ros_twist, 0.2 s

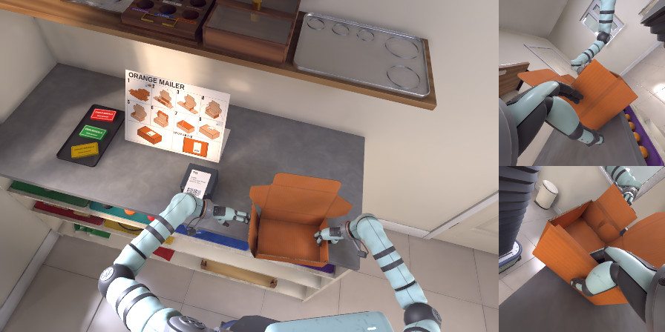R 478 -112 887, 0 0 -100, -4 100 0, 3, tips 16 32 103, 25 47 104, 5 49 103. L 440 210 959, 11 -51 -85, -17 84 -52, 70, tips 13 2 104, 17 -80 105, 4 -80 105. Base. Camera 33 168 1967, 54 5 -84, 22 -97 9

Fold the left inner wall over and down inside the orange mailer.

right_twist: {linear: {x: 0.001, y: 0.000, z: -0.003}, angular: {x: 0.00, y: 0.00, z: 0.00}}
right_gripper: {position: 0.000}
right_thumb: {thumb_x: 0.000, thumb_y: 0.000, thumb_z: 0.000}
right_index: {index_x: 0.000, index_y: 0.000, index_z: 0.000}
right_middle: {middle_x: 0.000, middle_y: 0.000, middle_z: 0.000}
left_twist: {linear: {x: 0.051, y: -0.175, z: 0.042}, angular: {x: 0.14, y: 0.03, z: -0.24}}
left_gripper: {position: 0.070}
left_thumb: {thumb_x: 0.000, thumb_y: 0.000, thumb_z: 0.000}
left_index: {index_x: 0.000, index_y: 0.000, index_z: 0.000}
left_middle: {middle_x: 0.000, middle_y: 0.000, middle_z: 0.000}
cmd_vel: {linear: {x: 0.000, y: 0.000}, angular: {z: 0.00}}
